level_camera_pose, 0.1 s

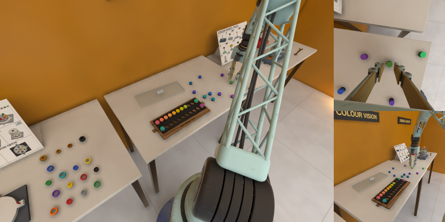R 514 734 972, 0 100 0, 58 0 -81, 38. Camera 1645, 0 76 65, 100 0 0
R628683493500600500558500419038

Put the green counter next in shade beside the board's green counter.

R628686493500600500558500419031
